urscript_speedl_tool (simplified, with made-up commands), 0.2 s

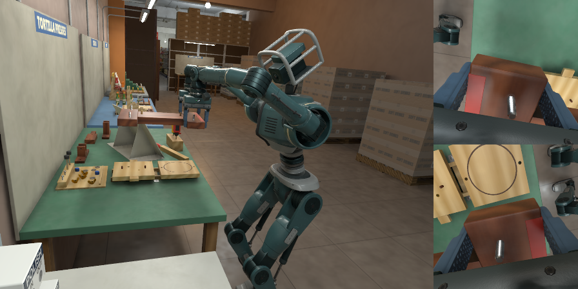R -112 267 1331, -2 100 -1, 97 2 24, 75. L -69 267 1160, -2 100 0, -97 -2 -24, 75. Base. Camera 1387, 2 29 96, 100 -8 0

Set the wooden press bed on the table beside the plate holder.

right: speedl(in_tool([0.000, 0.000, 0.000, 0.00, 0.00, 0.00]), a=5)
right: rq_move(105)
left: speedl(in_tool([0.000, 0.000, 0.000, 0.00, 0.00, 0.00]), a=5)
left: rq_move(105)
set_base([-0.005, 0.102, -0.01])
